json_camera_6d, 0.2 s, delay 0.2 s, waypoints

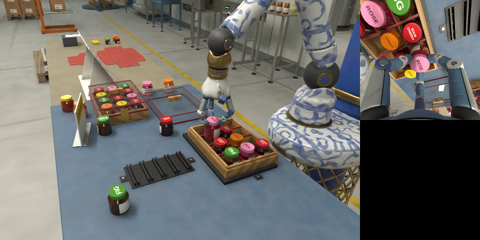R 108 -1 869, -2 87 50, -90 -23 36, 37, tips 0 -27 146, 22 13 146, -23 13 146. Base. Camera 545, 2 -87 -49
{"arm": {"position": [0.108, -0.001, 0.869], "rotation": [-0.428, 0.443, -0.788, -0.903, -0.231, 0.362], "gripper": 0.037, "thumb": [0.000, -0.027, 0.146], "index": [0.022, 0.013, 0.146], "middle": [-0.023, 0.013, 0.146]}, "base": [0.000, 0.000, 0.000]}

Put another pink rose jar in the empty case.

{"arm": {"position": [0.103, 0.016, 0.879], "rotation": [-0.427, 0.443, -0.788, -0.904, -0.231, 0.360], "gripper": 0.022, "thumb": [0.000, -0.013, 0.141], "index": [0.004, 0.002, 0.137], "middle": [-0.004, 0.003, 0.138]}, "base": [0.000, 0.000, 0.000]}
